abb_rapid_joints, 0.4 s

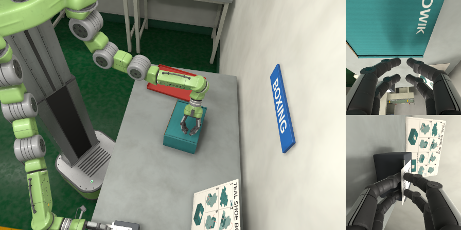R joints 37 12 26 27 107 -73 -91, 636 -332 876, 85 47 -25, 21 12 97, 0, tips 18 -7 147, 18 8 147, -18 7 147, -18 -7 147. L joints 20 24 45 26 67 -113 -142, 647 267 972, 20 -46 -86, 94 33 4, 10, tips 19 13 146, 18 -12 146, -18 -13 147, -18 13 147. Torso joints 794. Base. Camera 916 -364 2014, -31 51 -80, 80 59 7
T_ROB_R: MoveAbsJ [36.6,11.8,25.6,27.1,107.3,-73.4,-91.4], vmax, fine, tool0;
T_ROB_R: g_MoveTo 0.0;
T_ROB_R: Set_thumb [18.4,-6.8,146.9];
T_ROB_R: Set_index [18.4,7.8,147.1];
T_ROB_R: Set_middle [-18.4,7.4,147.1];
T_ROB_R: Set_ring [-18.4,-7.0,146.8];
T_ROB_L: MoveAbsJ [19.8,24.4,44.8,25.7,67.2,-112.7,-142.2], vmax, fine, tool0;
T_ROB_L: g_MoveTo 9.8;
T_ROB_L: Set_thumb [18.5,13.3,146.4];
T_ROB_L: Set_index [18.4,-12.4,146.3];
T_ROB_L: Set_middle [-18.4,-13.0,146.6];
T_ROB_L: Set_ring [-18.4,12.8,146.6];
Set_torso [793.6];
Set_base [0.0,0.0,0.0];

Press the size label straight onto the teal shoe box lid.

T_ROB_R: MoveAbsJ [36.5,11.9,25.5,27.1,107.3,-73.4,-91.4], vmax, fine, tool0;
T_ROB_R: Set_thumb [18.4,4.2,140.9];
T_ROB_R: Set_index [18.4,-7.2,139.1];
T_ROB_R: Set_middle [-18.4,-7.6,139.1];
T_ROB_R: Set_ring [-18.4,6.0,139.8];
T_ROB_L: Set_thumb [18.5,13.5,146.3];
T_ROB_L: Set_index [18.4,-12.8,146.5];
T_ROB_L: Set_middle [-18.4,-13.3,146.8];
T_ROB_L: Set_ring [-18.4,13.2,146.9];
Set_base [0.0,0.1,0.0];
